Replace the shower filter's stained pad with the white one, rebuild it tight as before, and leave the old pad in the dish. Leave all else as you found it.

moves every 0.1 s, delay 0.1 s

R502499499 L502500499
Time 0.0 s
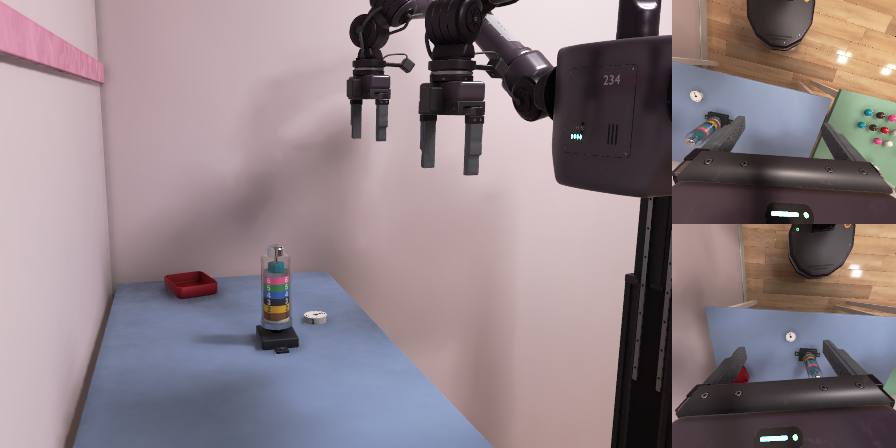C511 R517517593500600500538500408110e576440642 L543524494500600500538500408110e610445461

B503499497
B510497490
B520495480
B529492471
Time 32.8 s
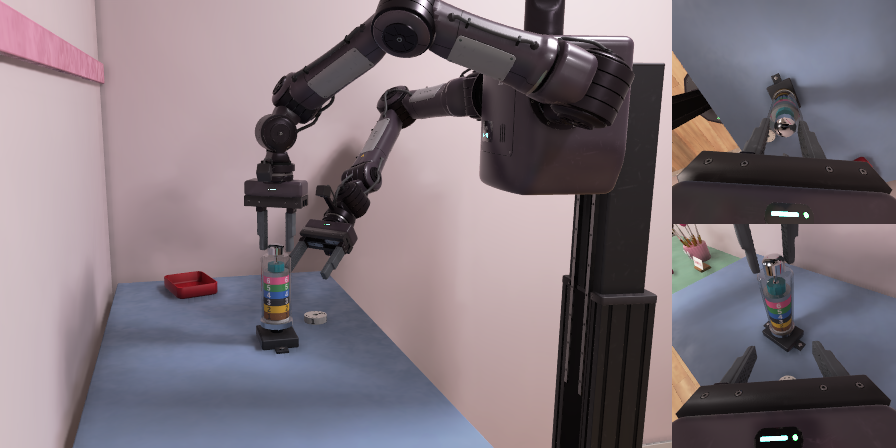C511 R485584568455558432416500555080e543500672 L472567546500600500410500543040e528467501

L501499500500553500500e499503503
L502500500500553500500e499503503
L502499499500554500500e499503502
L502499499500553500500e499503502
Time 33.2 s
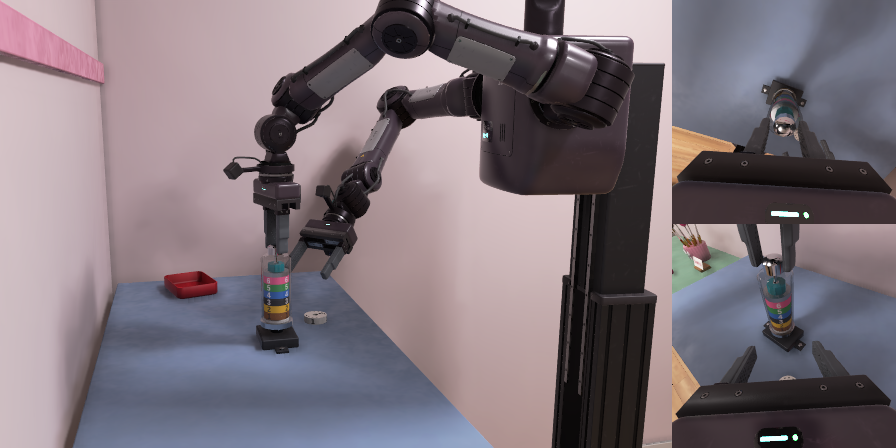C511 R485584568455558432416500555080e543500672 L472567546500600500460500592040e528467501

L501500499500553500500e500501503
L501500499500553500500e500501504
L502499499500553500500e499503503
L502499499500553500500e499503503
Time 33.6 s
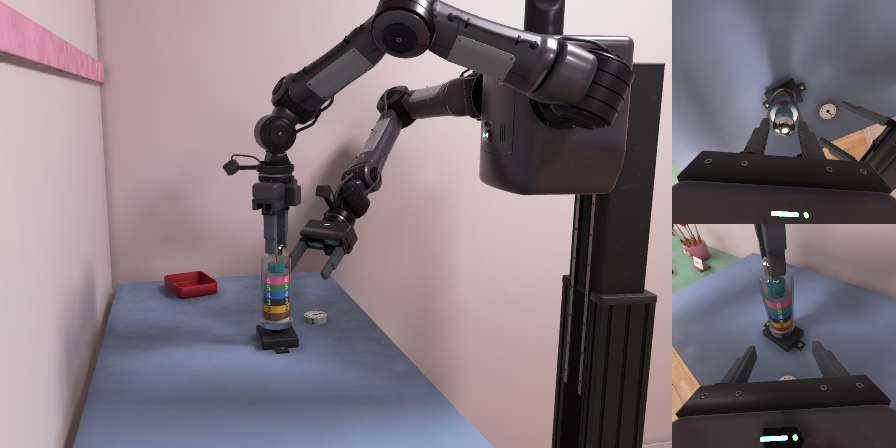C511 R485584568455558432416500555080e543500672 L472567546500600500549500587040e528467501

L501500499500553500500e500502501
L501499499500554500500e500501502
L502499499500554500500e499503502
L502500499500553500500e500502502
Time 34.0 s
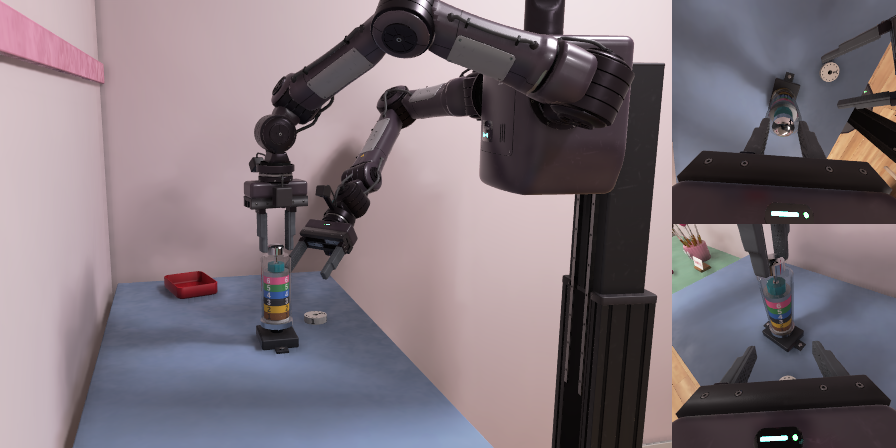C511 R485584568455558432416500555080e543500672 L472567546500600500595500533040e528467501

L501500499500553500500e500502502
L501499499500553500500e499503502
L501499499500553500500
L502500499500550500500
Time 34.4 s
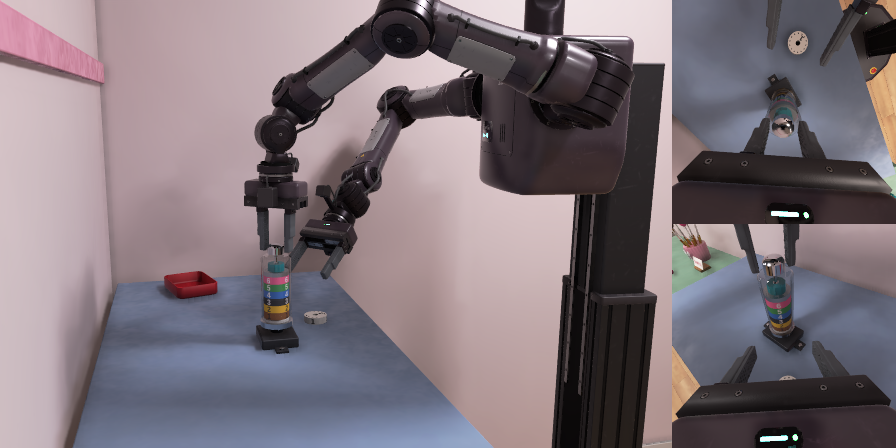C511 R485584568455558432416500555080e543500672 L472567546500600500588500453040e528467501

L502499499500530500500
L502499499500510500500
hold
L501500499500500500460
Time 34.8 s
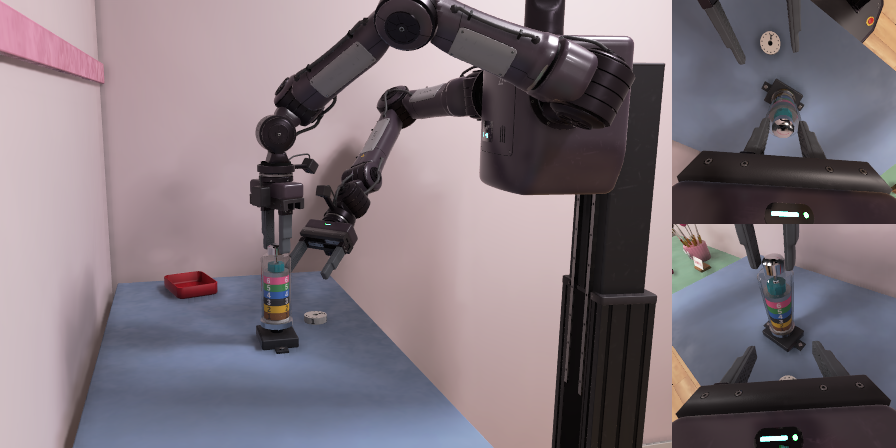C511 R485584568455558432416500555080e543500672 L472567546500600500565500424040e529464503

hold
hold
L502499499
hold
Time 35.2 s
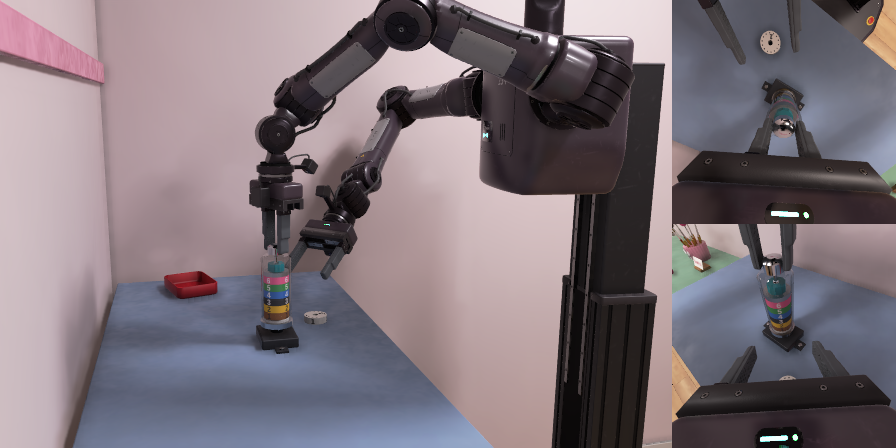C511 R485584568455558432416500555080e543500672 L472567546500600500565500424031e529464503

hold
L502499498500496500500
L502499498500477500500
L502499498501456500500
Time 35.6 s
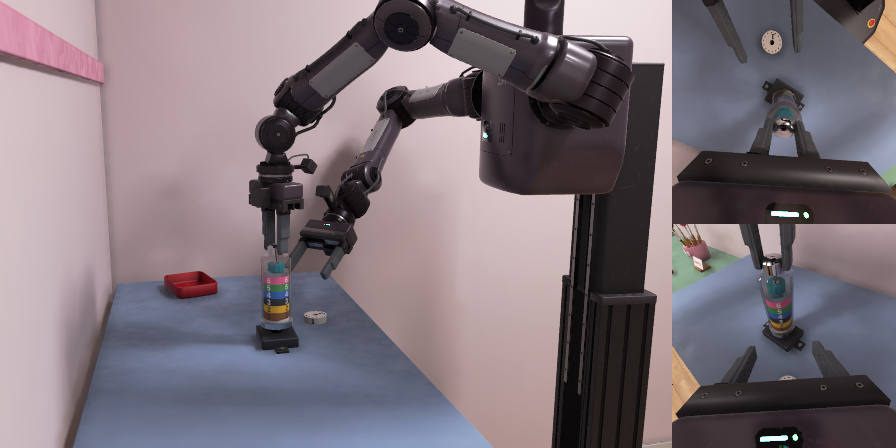C511 R485584568455558432416500555080e543500672 L472567546500600500575500434030e528465502

L502499498501447500500
L503499498500445500500
L503499498500445500500
L503499498500446500500
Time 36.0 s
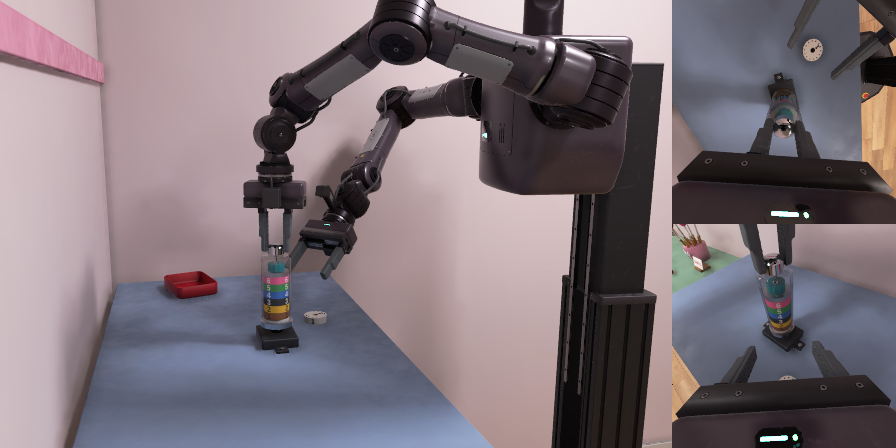C511 R485584568455558432416500555080e543500672 L472567546500600500600500500030e527469500

L503499498500446500500
L503499498500446500500
L503499498500446500500e498509500
L503499498500445500500e500502502
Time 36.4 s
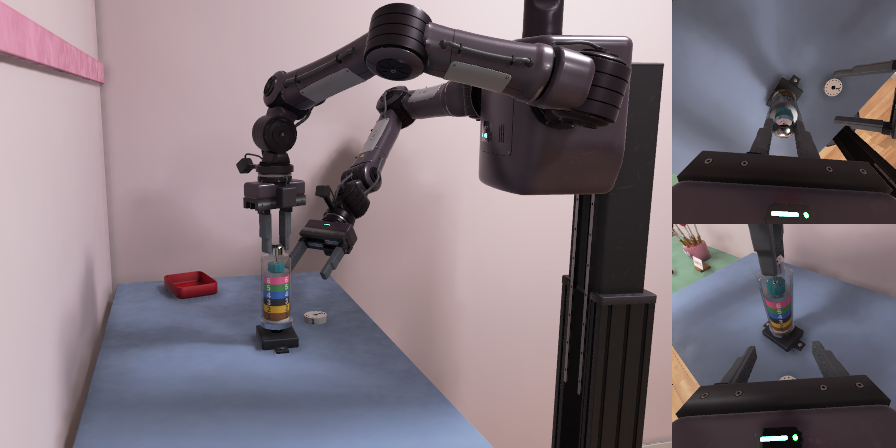C511 R485584568455558432416500555080e543500672 L472567546500600500567500574030e525476497

L504499498500445500500e499503504
L504499498500446500500e499503503
L504499498500446500500e500500503
L504499499500446500500e499504504
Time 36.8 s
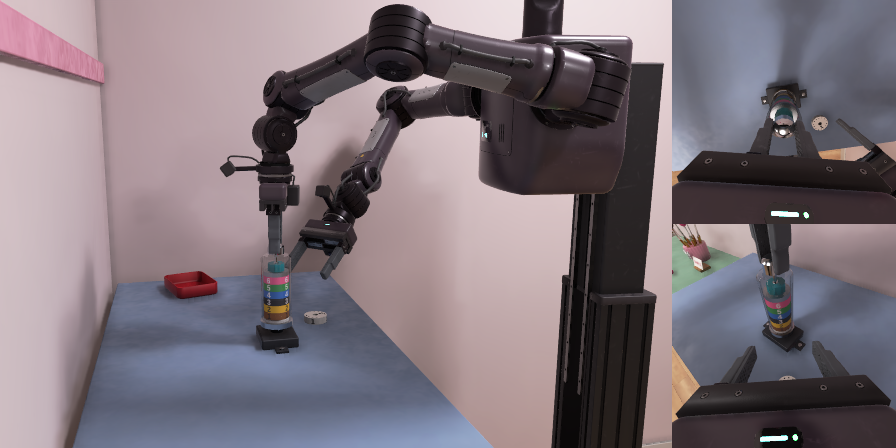C511 R485584568455558432416500555080e543500672 L472567546499600500490500600030e525476496

L504499499500446500500e499504504
L504499499501445499500e500500504
L504499499501445499500e500500504
L503498499500446500500e500501504
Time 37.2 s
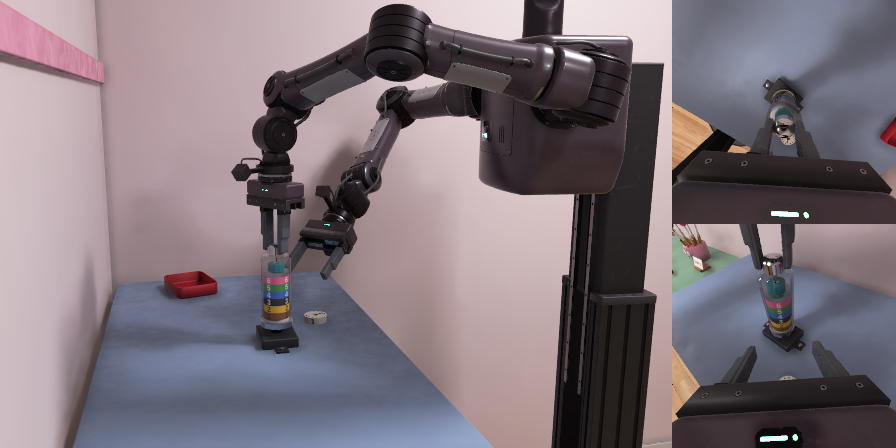C511 R485584568455558432416500555080e543500672 L472567546500600500414500551030e525476496

L503498499500446500500e500501503
L503498499501446500500e499502503
L503497499501446500500e499502503
L503497499500446500500e500501503
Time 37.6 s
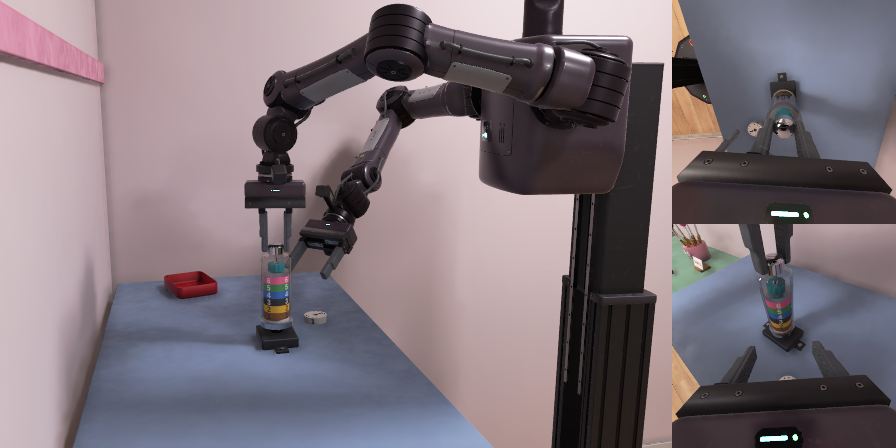C511 R485584568455558432416500555080e543500672 L472567546500600500402500481030e525476496

L503497499500445500500e500500504
L503497499501445500500e500499504
L503496499500446500500e500501503
L503496499500446500500e499503504
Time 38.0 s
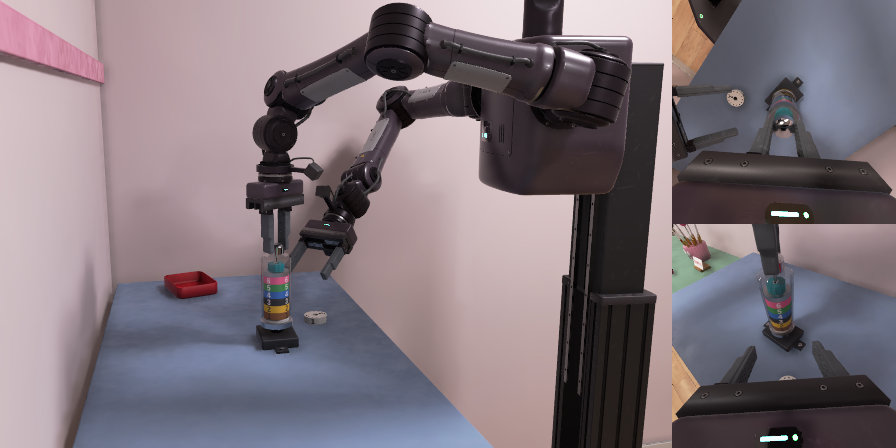C511 R485584568455558432416500555080e543500672 L472567546500600500448500415030e525476496

L502496499501446500500e499504502
L502496499500450500500e499507502
L502496499500468500500
hold
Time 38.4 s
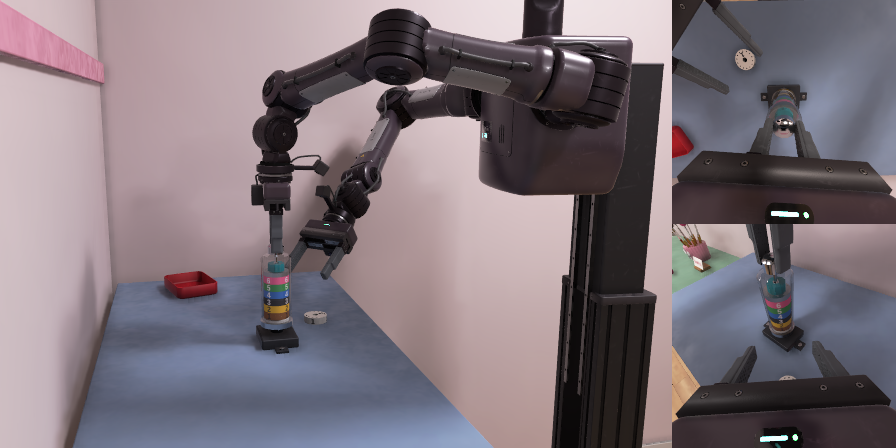C511 R485584568455558432416500555080e543500672 L472567546500600500523500403030e524478496

L502496498500498500500
hold
L502496498500500500510
hold
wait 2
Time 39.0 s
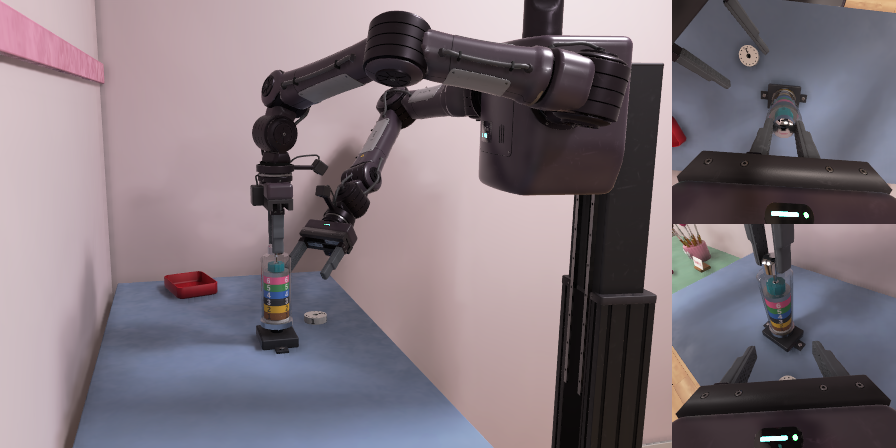C511 R485584568455558432416500555080e543500672 L472567546500600500525500403030e524478496

hold
hold
L502501500500504500500
L502501500500523500500
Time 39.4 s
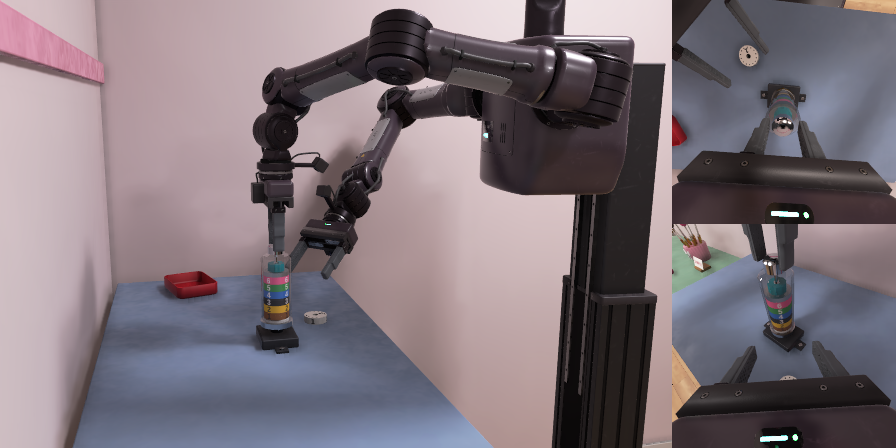C511 R485584568455558432416500555080e543500672 L472566546500600500524500403040e525478496

L501500499500543500500
L502499499500551500500
L502499499500553500500e503488507
L502499499500553500500
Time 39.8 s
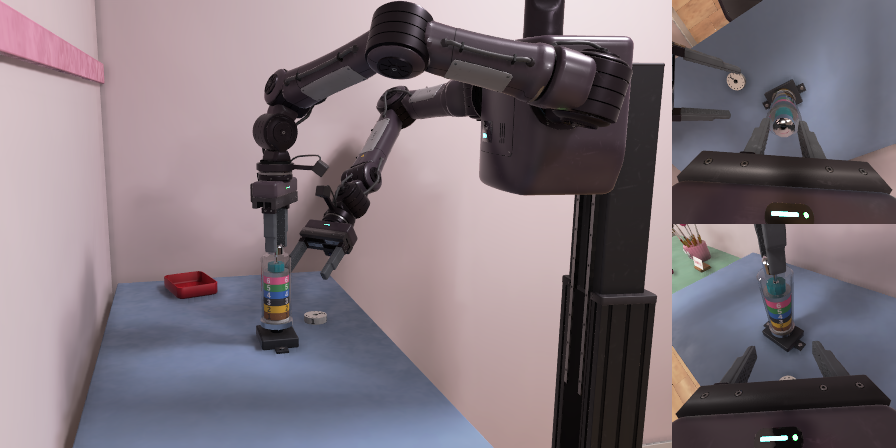C511 R485584568455558432416500555080e543500672 L472566546500600500461500408040e525475497

L502499499500553500500e504487509
L501500499500553500500
L501499499500553500500
L502499499500553500500
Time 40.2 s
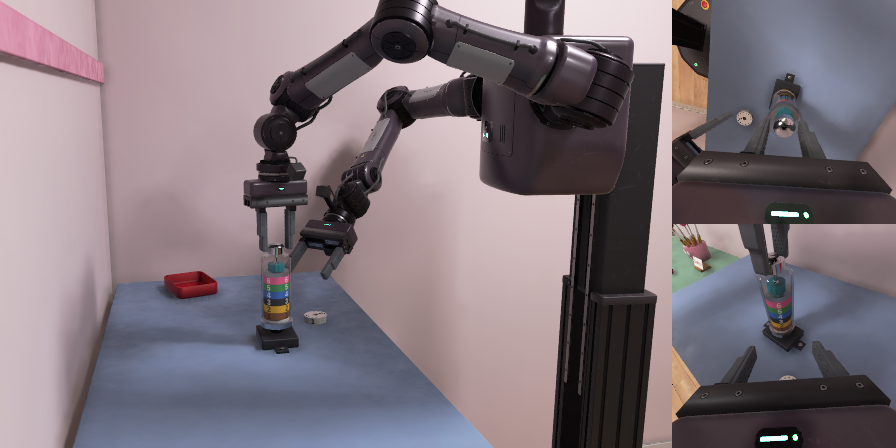C511 R485584568455558432416500555080e543500672 L472566546500600500406500466040e527469500

L501499498500553501500e500499503
L502500499501553500500e498505500
L502500499500553500500e499503502
L501499499500553501500e500500504
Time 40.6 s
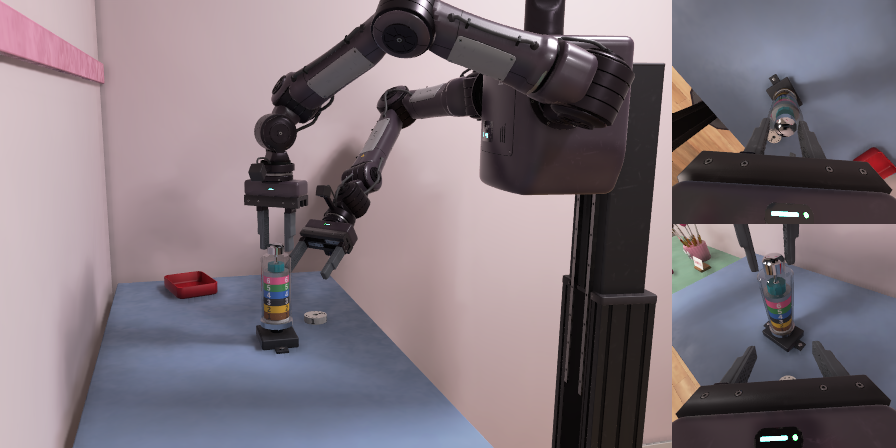C511 R485584568455558432416500555080e543500672 L472567546500600500416500555040e528467501

L501499499500553500500e499503503
L502499499500553500500e499503503
L502500499500553500500e499502503
L501500499500553500500e499503502
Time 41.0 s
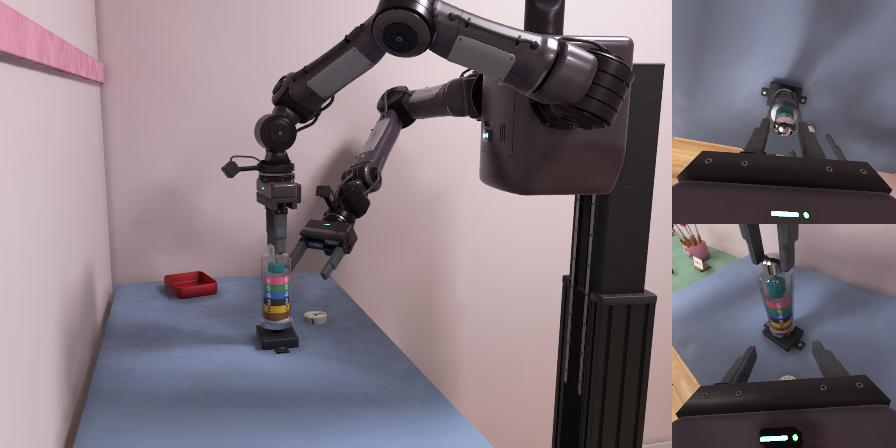C511 R485584568455558432416500555080e543500672 L472566546500600500473500596040e528466501

L501500499500553500500e499504502
L502499499500553500500e499503502
L502499499500554500500e500501502
L502499499500553500500e500501502
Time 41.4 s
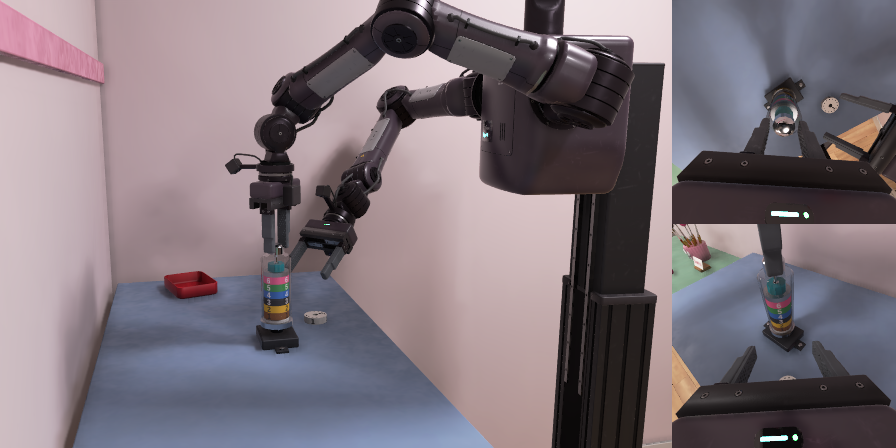C511 R485584568455558432416500555080e543500672 L472567546500600500552500585040e528467501

L501499499500553500500e500502503
L501500499500553500500e500502502
L501500499500553500500e499503502
L501499499500553500500e499503502
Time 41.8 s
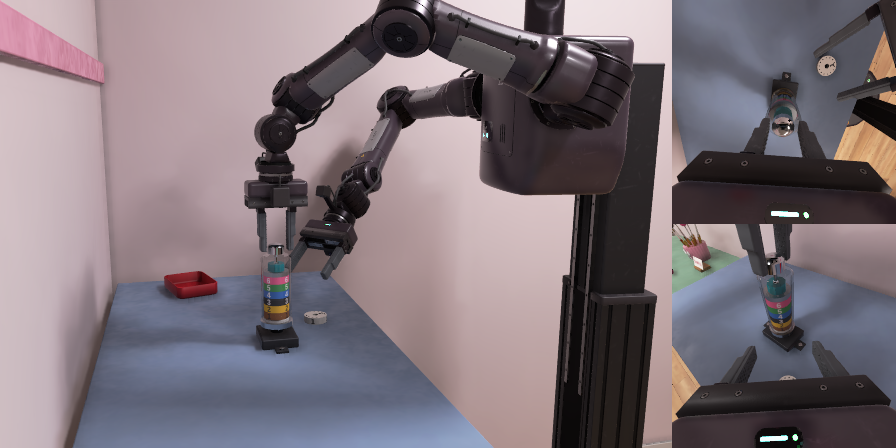C511 R485584568455558432416500555080e543500672 L472567546500600500600500510040e528467501

L502499499500554500500e499503501
L502500499500553500500
L502500499500549500500
L501499499500531500500
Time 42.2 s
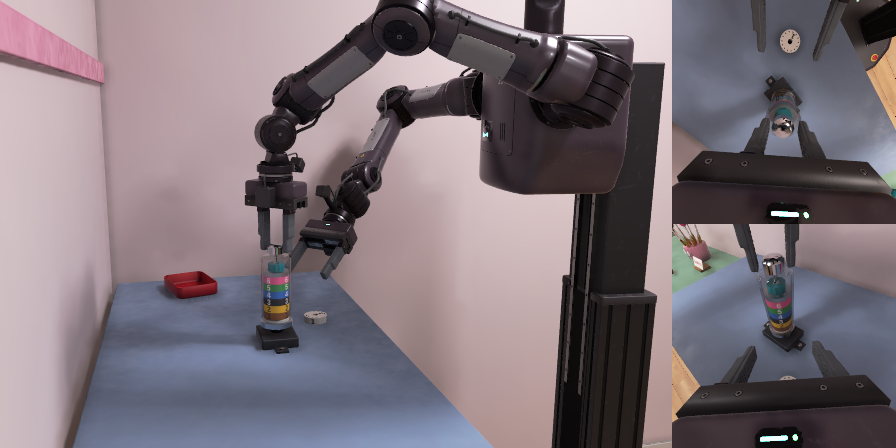C511 R485584568455558432416500555080e543500672 L472567546500600500582500443040e528466501

hold
hold
L502500498500500500460
hold
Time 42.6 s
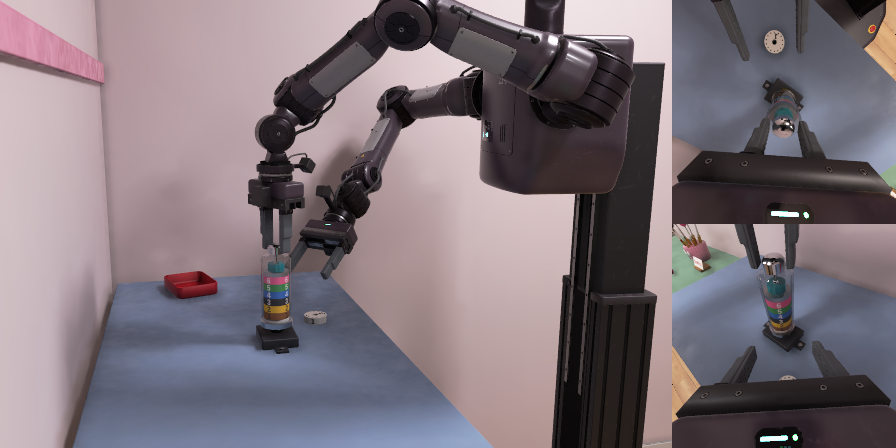C511 R485584568455558432416500555080e543500672 L472567546500600500570500429040e529464503

hold
hold
hold
hold
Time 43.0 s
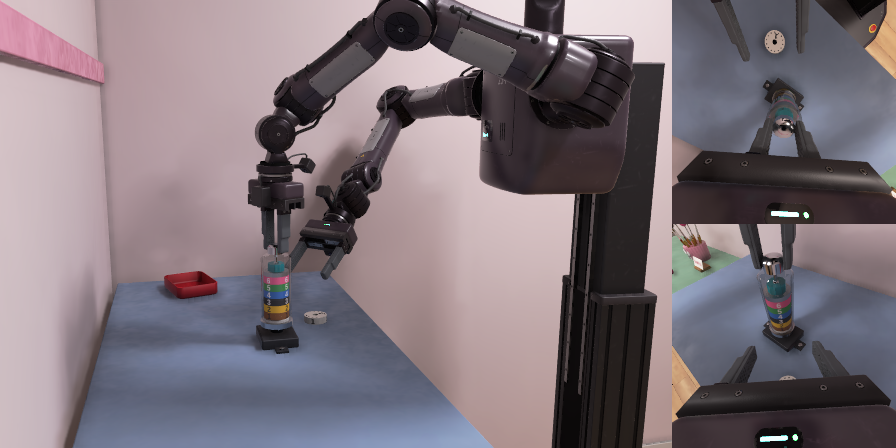C511 R485584568455558432416500555080e543500672 L472567546500600500570500428031e529464503

L502499498500496500500
L502499498500478500500
L502499498500459500500
L502499498500450500500
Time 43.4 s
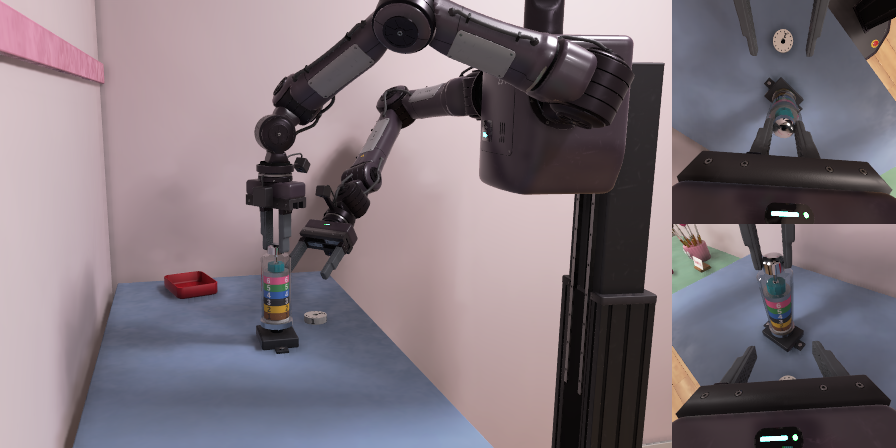C511 R485584568455558432416500555080e543500672 L472567546500600500584500446030e528465502

L503499498500449500500
L503499498500449500500
L503499498500449500500
L503499498500449500500
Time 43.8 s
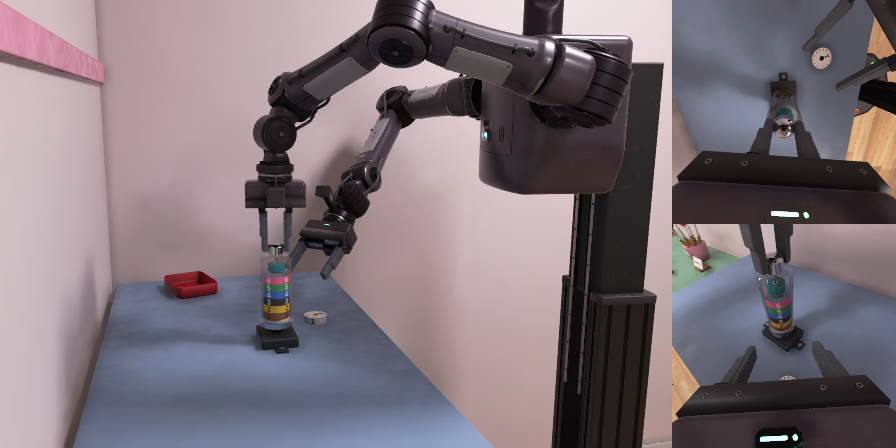C511 R485584568455558432416500555080e543500672 L472567546500600500598500521030e526471499

L503499498500450500500
L503499498500450500500e498511499
L503499498500449500500e499505503
L503499498500449500500e500502502
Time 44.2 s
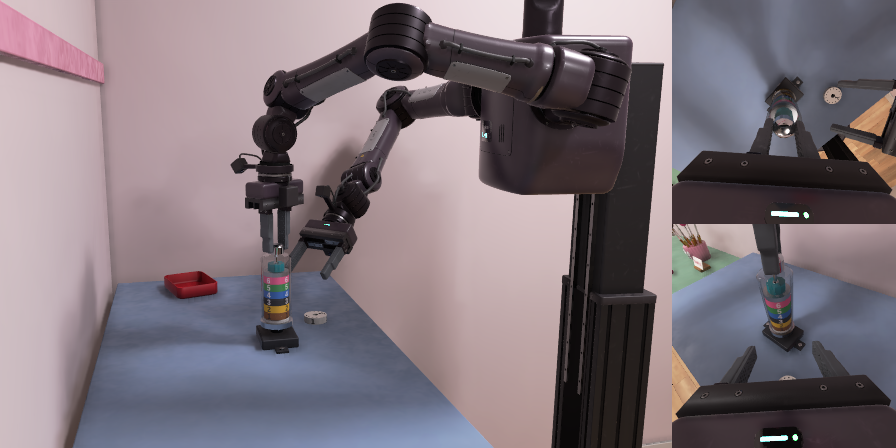C511 R485584568455558432416500555080e543500672 L472567546500600500554500584030e525476497

L503499498500449500500e500501503
L503499498500449500500
L504499498500450500500e499503503
L504499498500450500500e500499505
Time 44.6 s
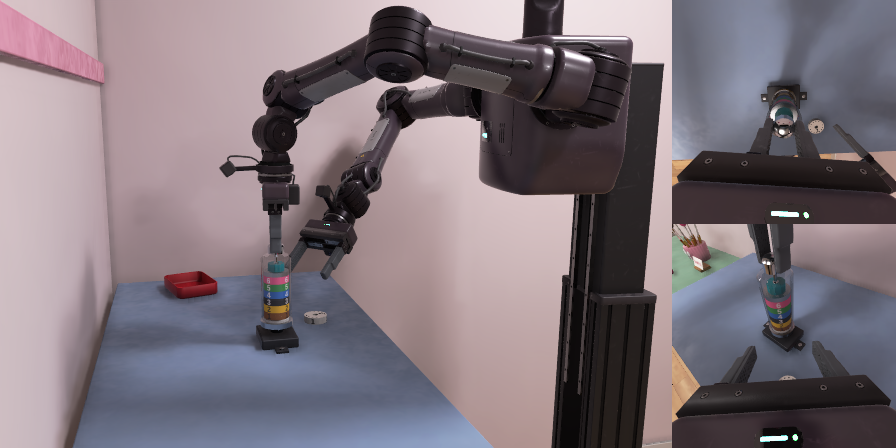C511 R485584568455558432416500555080e543500672 L472567546500600500479500598030e525477496

L504499499500449500500e500500504
L503499499501449500500e500500503
L503498499501450500500e500500503
L503498499500449500500e500502503
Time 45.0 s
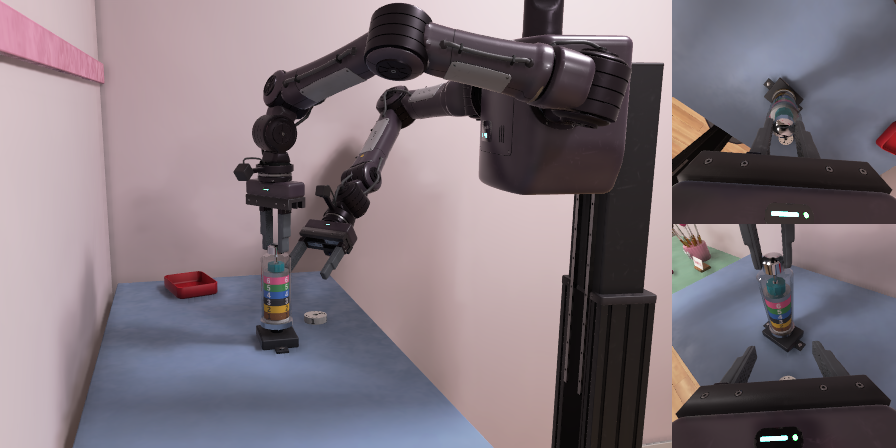C511 R485584568455558432416500555080e543500672 L472567546500600500412500547030e525476497

L503498499500449500500e500502502
L503497499500450500500e500500504
L503497499500450500500e500501503
L503497499500449500500e500501503
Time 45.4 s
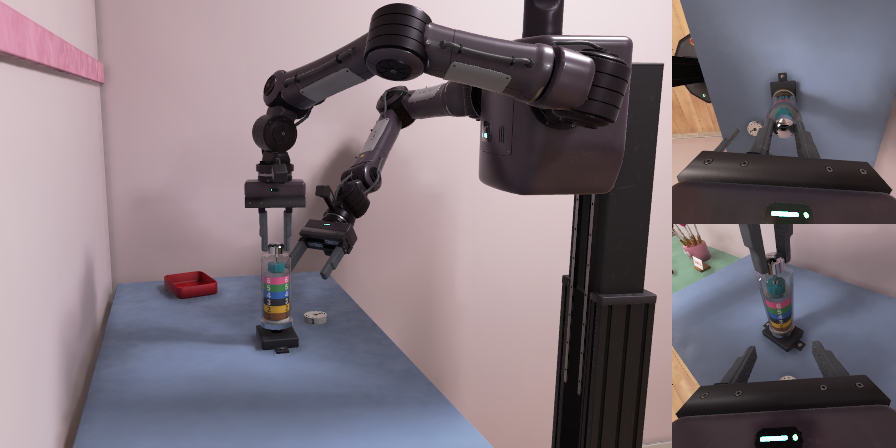C511 R485584568455558432416500555080e543500672 L472567546500600500402500481030e525476497

L503496499500449500500e500500504
L502497499500449500500e500501503
L502499499501450500500e499502504
L502500499501450500500e500500503
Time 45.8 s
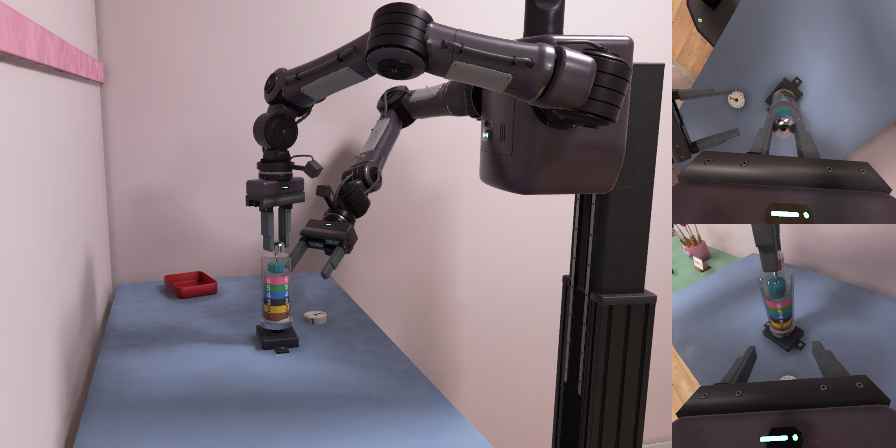C511 R485584568455558432416500555080e543500672 L472566546500600500444500417030e525476496

L502499498500453500500
L502499499500471500500
L502499499500490500500
hold
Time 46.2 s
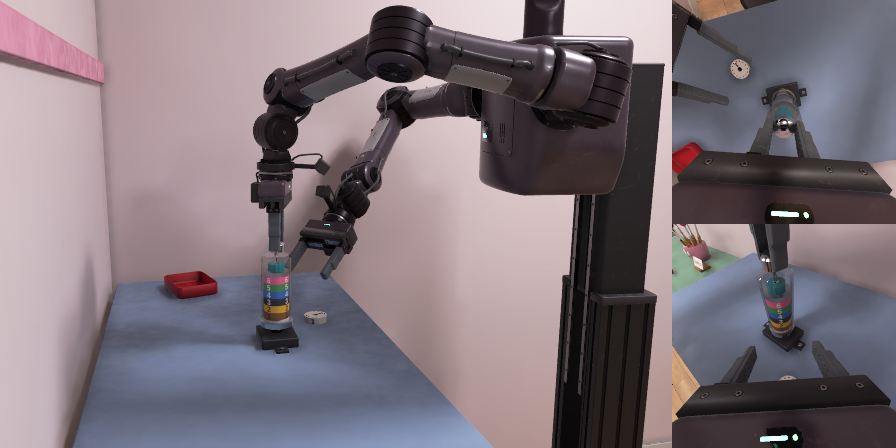C511 R485584568455558432416500555080e543500672 L472566546500600500496500400030e525477496

hold
R498500494 L502494499
R494500487 L502488498500501500500e502491504
R489501477 L501485495500502500500
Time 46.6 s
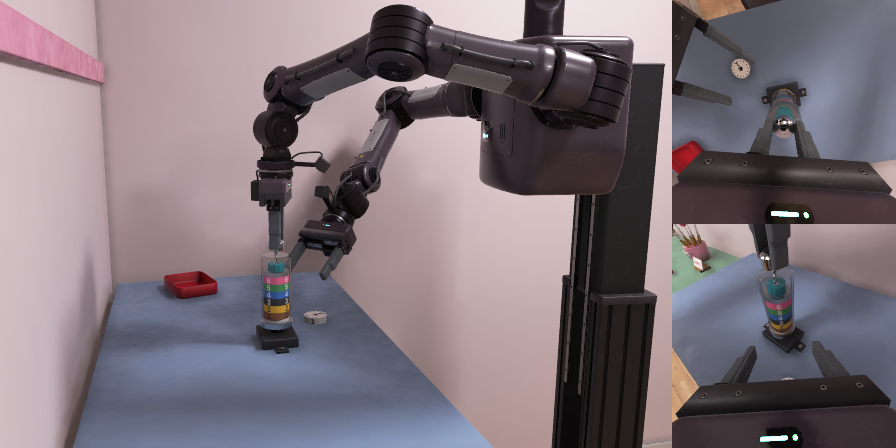C511 R484584566455558432416500555080e542501671 L472564546500600500496500400030e525476496

R484502470 L500486491500504500500
R481502467500500500500 L498494483500506500500e502494494
R481502467 L497505476500509500500e502496490
R485501472 L495514467500512500500
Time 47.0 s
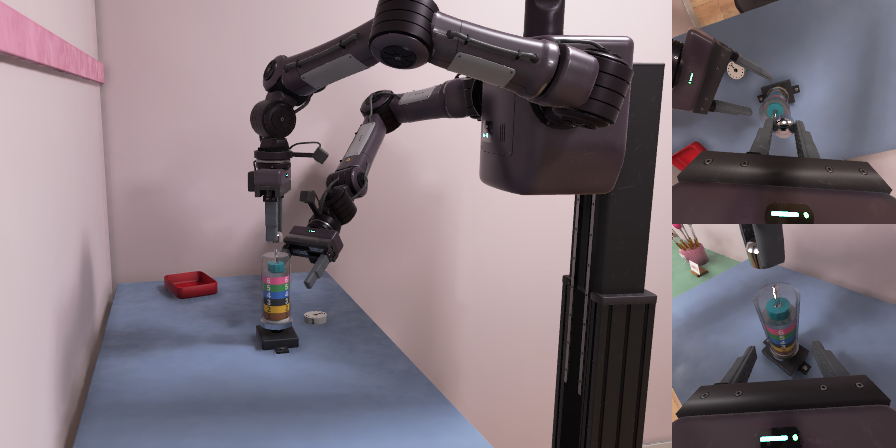C511 R475585552456558432416500554080e529504659 L471561539500600500486500401030e526471492

R490500479 L494520460500515500500
R493499486 L494525457500516500500
R495499490 L494528456500516500500
R498499494 L494532460500515500500
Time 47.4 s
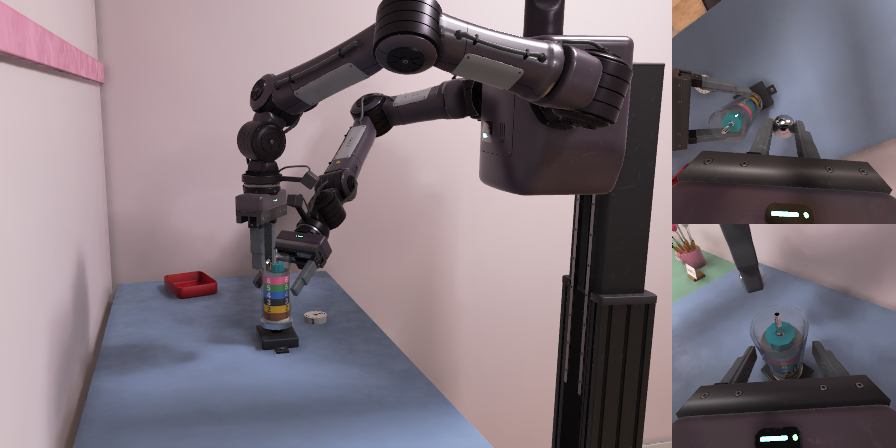C511 R471586545455558432416500555080e525505654 L468571523500600500465500406030e527474485

L494536465500513501500e498525488
L496542472500510501500e497532492
Re498498497 L497546479500508500500e496537499
L499546486500505500500e495538505
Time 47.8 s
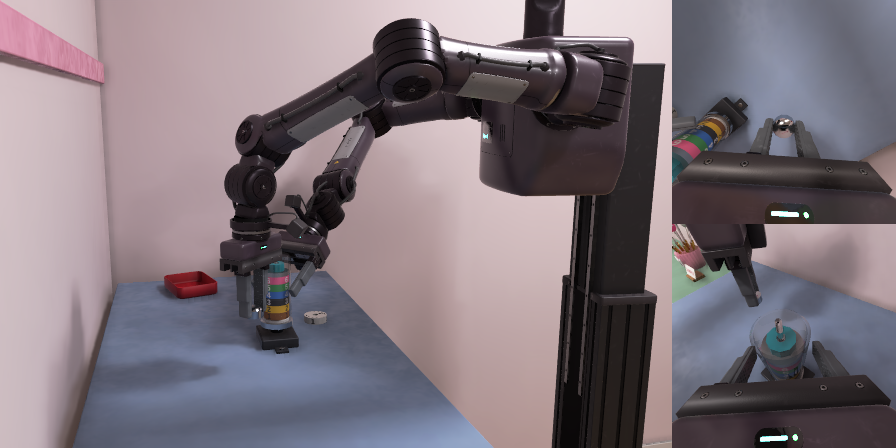C511 R470586544455558432416500555080e524505653 L465589509500600500449500414030e526484479

L500544493500502501500
L501536497
L501525500
L501516500
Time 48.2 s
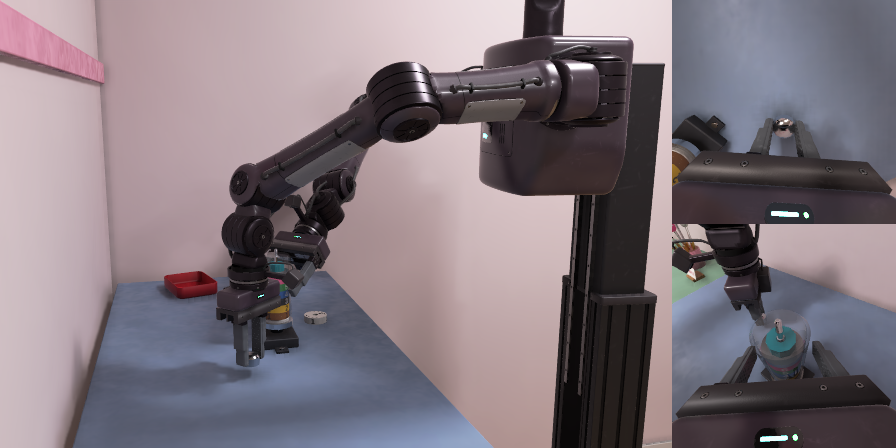C511 R470586544455558432416500555080e524505652 L464607506500600500446500416030e525498481

L502509500e499515507
L502504500
hold
hold
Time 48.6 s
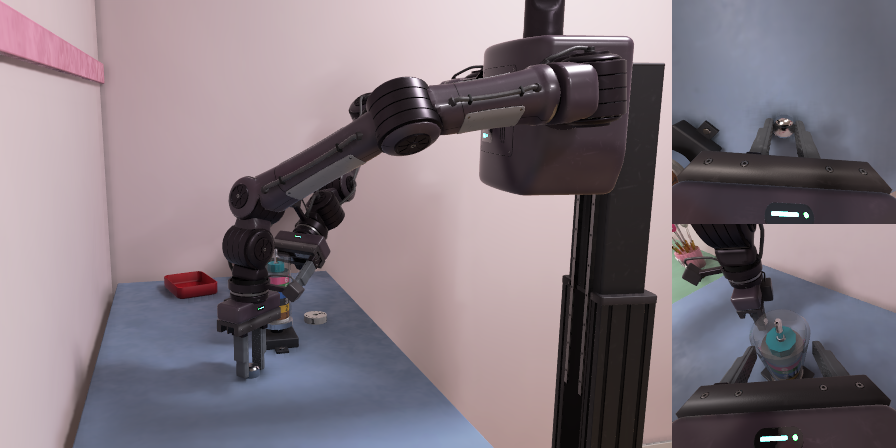C511 R470585544455558432416500555080e524505652 L464611506499600500446500416030e526503482

R501500500500500500474 L502500499500501500520
hold
hold
hold
hold
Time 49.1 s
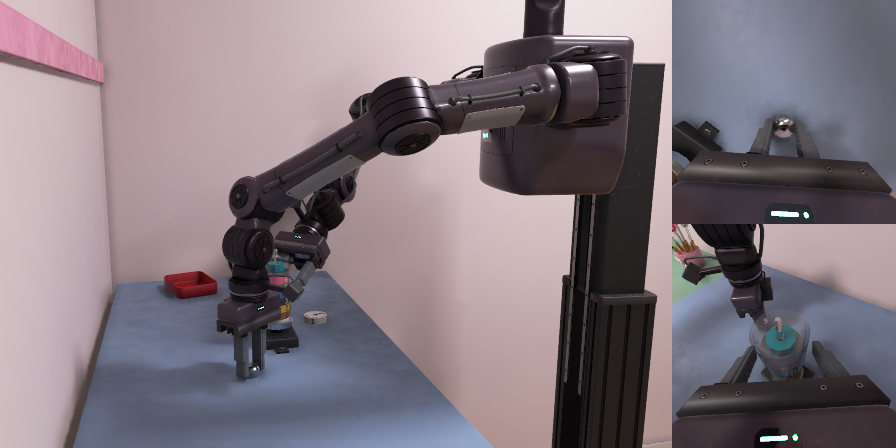C511 R470586544456558432416500555075e524505652 L464611506500600500445500416042e526503482

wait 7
L502499500
hold
hold
R501494500 L502494500
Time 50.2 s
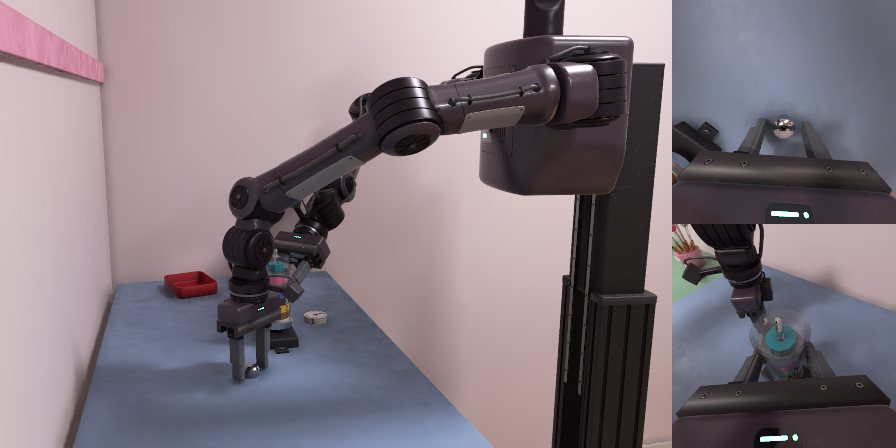C511 R470586544456558432416500555057e524505652 L464611506500600500445500416050e526503482

R501487500 L502488500
R501477500 L502483500500501500500
R501469500 L502480499500502500500
R501461499 L502473499500507500500
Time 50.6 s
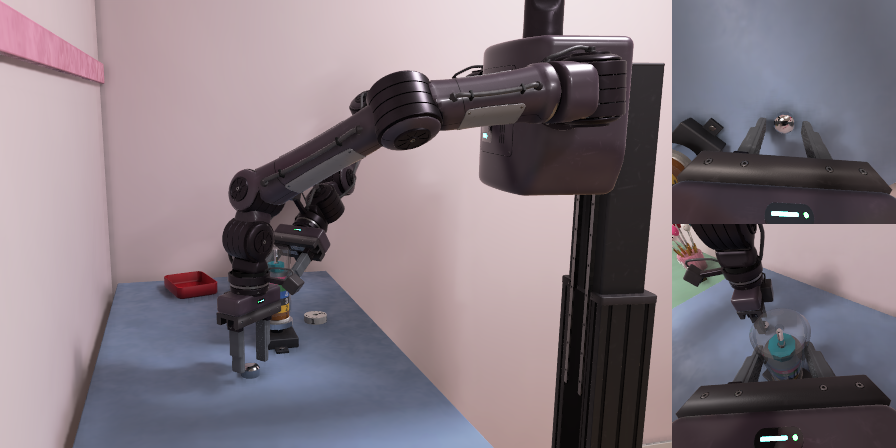C511 R470580544456558432416500555057e525502654 L464607506500600500445500417050e526500481

R501458500 L503467499500511500500
R501456500e503479506 L502460499500514500500
R502457499 L502455500500517500500
R501458499 L502453500500518500500
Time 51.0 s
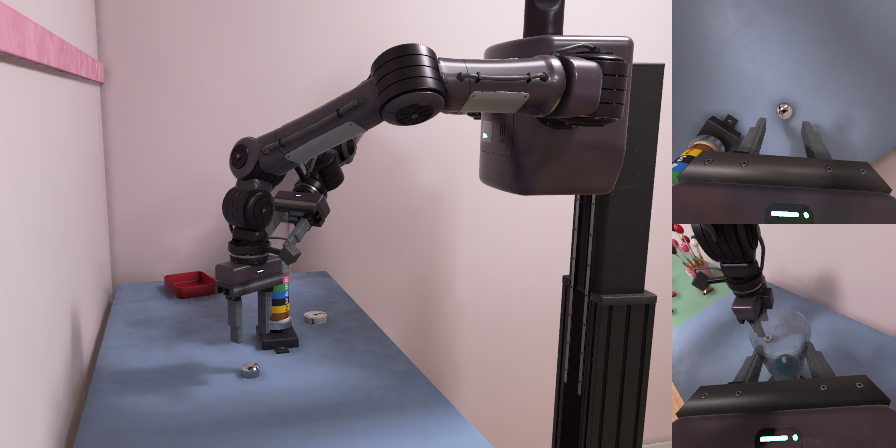C511 R470562544455558432416500555057e527494658 L464592506499600500432500426050e526490477

R500463501 L502455499500517499500
R497472503500501500500 L502459499500515499500e503474505
R492483505500503500500 L501465500500513500500
R486496509500504500500 L501476500500509500500
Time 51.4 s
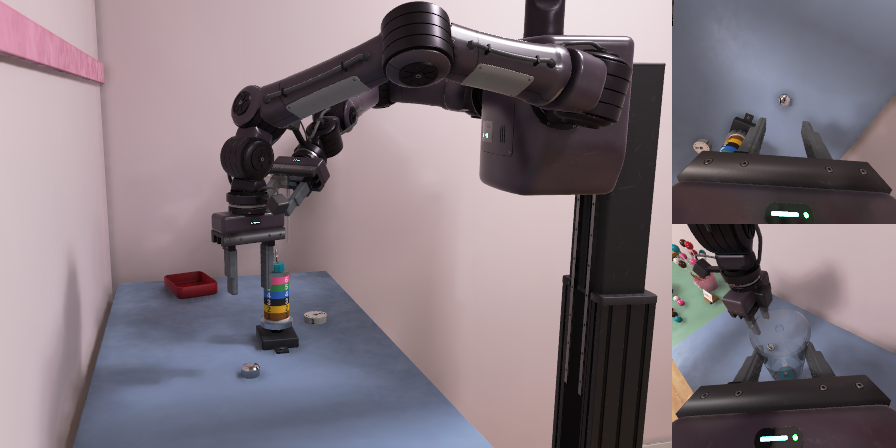C511 R469546545455558432417500556057e529487660 L465571506500600500414500448050e529474475

R480506513500506501500 L502486499500508500500
R473515518500508500500e497504497 L501493499499523500500
R468522522500509500500 L501498499499540500500
R467528523500510501500 L502500500500548500500e499498505
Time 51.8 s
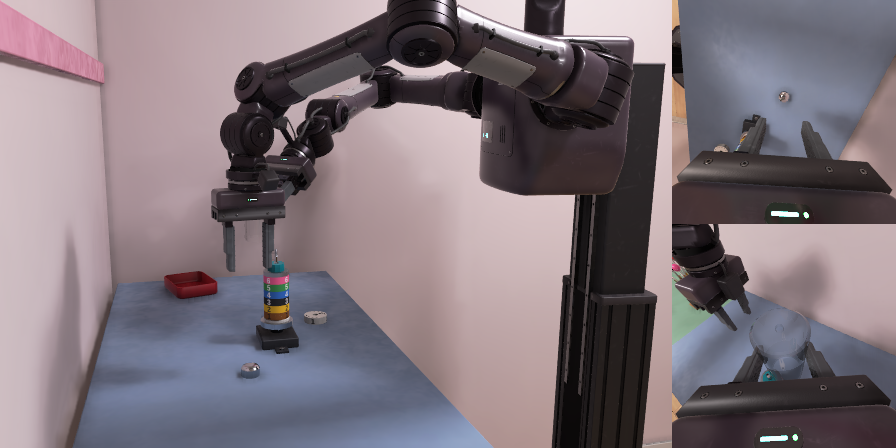C511 R460549551449558436422500563057e529488660 L464565506500600500405500468050e530471476

R469532522500510501500 L502499501500549500500e498503503
R474536518500508500500 L502499499500549500500e498503503
R478540515500507500500 L502500499500549500500e498502504
R483544512500506500500 L502500499500549500500e498502504
